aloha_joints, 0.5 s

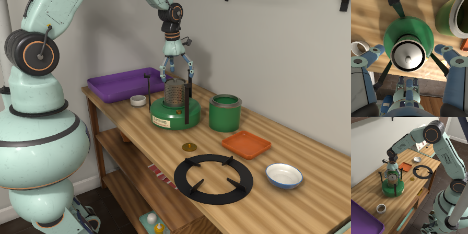R joints -8 31 99 -1 40 119, 529 77 216, 9 1 -100, -34 -94 -4, 116, tips 0 -66 147, 57 33 147, -57 33 147. Torso joints 314. Base. Camera -111 -911 593, 48 75 -44, 84 -55 -1
[-0.144, 0.543, 1.728, -0.018, 0.698, 2.078, 0.81, 0.000, -0.066, 0.147, 0.057, 0.033, 0.147, -0.057, 0.033, 0.147, 0.314, 0.000, 0.000, 0.000]

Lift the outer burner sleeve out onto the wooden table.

[-0.145, 0.655, 1.657, -0.022, 0.741, 2.077, 0.71, 0.000, -0.059, 0.148, 0.049, 0.028, 0.148, -0.048, 0.028, 0.148, 0.314, 0.000, 0.000, 0.000]
